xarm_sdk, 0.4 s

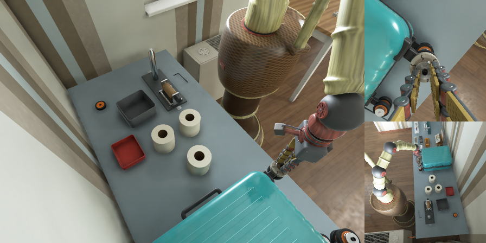R 274 602 220, 0 0 -100, -59 -81 1, 16. Base. Camera 652 736 828, -17 -54 -83, -95 32 -2
arm.set_servo_cartesian([273.6, 601.9, 219.8, 179.7, 0.0, -36.2])
arm.set_gripper_position(104)
base.move(0.0, 0.0, 0.0)

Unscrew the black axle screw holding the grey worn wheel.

arm.set_servo_cartesian([279.0, 605.3, 219.8, 179.7, -0.3, -92.1])
base.move(0.1, -0.1, 0.0)
